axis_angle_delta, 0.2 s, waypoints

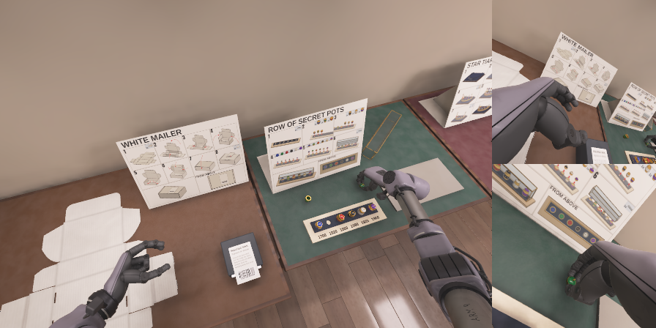R 451 -605 14, 0 1 -100, 100 0 0, 12, tips 15 34 124, 22 62 125, 5 60 124, -11 40 59, -27 38 54. L 369 170 237, 8 -90 -43, -95 -20 23, 48, tips 15 -16 124, 23 -78 126, 5 -78 125, -11 -40 66, -27 -37 59. Base. Head -17 60. Camera 223 -20 877, 47 -15 -87, -30 -96 0

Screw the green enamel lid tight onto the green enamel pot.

right position: 0.0 0.0 0.0; gripper: 0.0; thumb: 0.1 1.0 -0.3; index: 0.0 -0.5 -0.1; middle: 0.0 -0.4 -0.2; ring: 0.0 0.0 -0.2; little: 0.0 0.0 -0.1
left gripper: 4.8; thumb: 0.0 0.0 0.0; index: 0.0 0.0 0.0; middle: 0.0 0.0 0.0; ring: 0.0 0.0 0.0; little: 0.0 0.0 0.0
base: 0.0 0.0 0.0
